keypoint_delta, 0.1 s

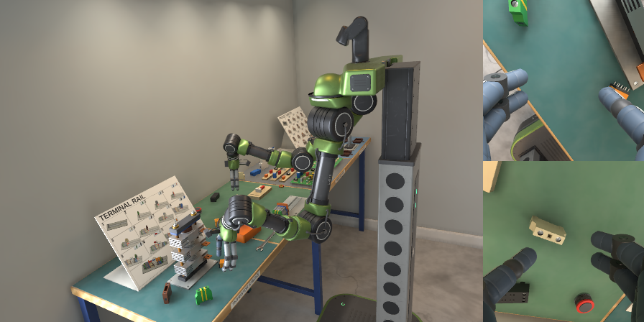R -99 670 1680, -3 98 -18, 2 -18 -98, 52, tips 0 -35 145, 12 34 146, -12 34 147. L -131 686 1054, -24 97 0, -38 -9 92, 68, tips 0 43 146, 12 -42 147, -12 -42 147. Base. Camera 779, -3 31 95, 99 10 0

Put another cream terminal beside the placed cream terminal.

R498512486525493537484515539t500500500i500500500m500500500 L500500500498500504502501496t500500500i500500500m500500500 B500500500
